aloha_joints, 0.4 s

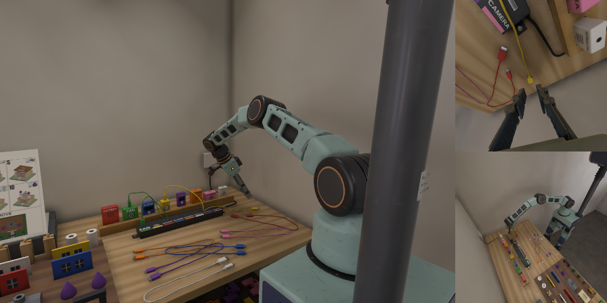R joints 19 69 19 51 -51 77 -59, 631 -265 89, -20 -49 -85, 92 -38 0, 28. Torso joints 434. Camera -192 448 518, 78 -58 -22, -59 -80 0
[0.334, 1.200, 0.335, 0.892, -0.884, 1.336, -1.029, 0.20, 0.434]

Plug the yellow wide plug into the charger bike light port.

[0.222, 1.430, 0.217, 0.634, -0.960, 1.457, -0.994, 0.20, 0.434]
